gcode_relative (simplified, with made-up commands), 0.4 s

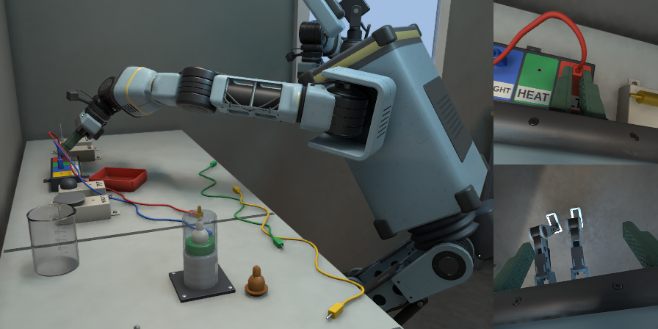R 321 -174 1019, 0 0 -100, 0 -100 0, 110. L 793 417 925, 46 53 -71, 76 -65 1, 10. Base. Camera -265 1306 1273, 46 -84 -29, -87 -48 1

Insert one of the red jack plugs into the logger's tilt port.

T2 G91 G1 X0.2 Y0.5 Z-12.9 A-1.2 B1.2 C0.1 S0.0
